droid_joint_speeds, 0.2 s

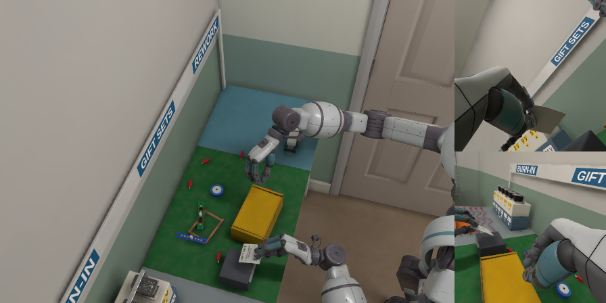R joints 81 27 -42 95 79 -67 0, 764 46 206, -14 40 -90, 61 75 24, 4, tips 21 46 153, 30 70 155, 6 71 154. L joints 37 49 -42 130 -64 -81 76, 649 310 167, 79 51 -33, -36 -4 -93, 0, tips 22 -50 153, 30 -67 154, 6 -64 155. Torso joints 432. Camera 378 973 1686, 30 -53 -79, -90 -43 -5

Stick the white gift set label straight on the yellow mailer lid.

[0.00, 0.00, 0.00, 0.01, 0.00, 0.00, 0.00, 0.96, 0.000, 0.000, 0.000, 0.000, 0.000, 0.000, 0.000, 0.000, 0.000, 0.24, -0.40, -0.19, -0.07, -0.08, 0.06, -0.30, 1.00, 0.000, 0.000, 0.000, 0.000, 0.000, 0.000, 0.000, 0.000, 0.000, 0.000]
